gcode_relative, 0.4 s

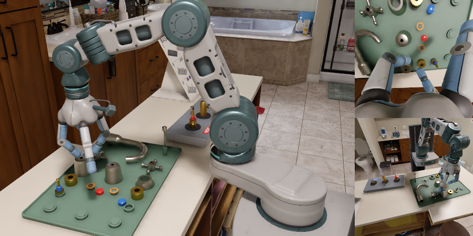R 598 13 106, -1 0 -100, 76 65 -1, 26, tips 0 -23 157, 124 0 138, 0 22 157, -124 0 138. Base. Camera 83 696 589, 31 -85 -43, -94 -34 -1

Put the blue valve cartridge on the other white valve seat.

G91 G1 X32.7 Y64.4 Z-14.3 A0.0 B0.0 C0.0 S26.8
